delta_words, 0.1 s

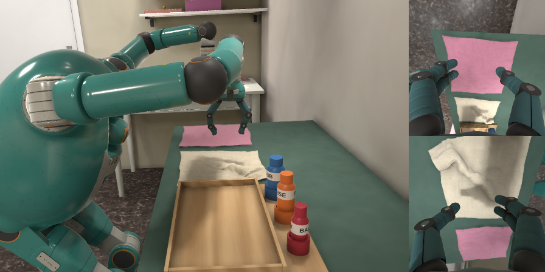R 57 299 954, -6 100 -1, -100 -6 0, 63, tips 0 -40 146, 12 40 147, -12 40 146. L 10 260 1340, 0 100 -1, 100 0 0, 69, tips 0 44 146, 12 -43 147, -12 -43 147. Base. Camera 1196, -1 32 95, 100 4 0

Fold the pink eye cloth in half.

R right 14 down 35 away 36 tipleft 3 open 1t500499500i500500500m500500500 L right 0 open 1t500500500i500500500m500500500 B500500500
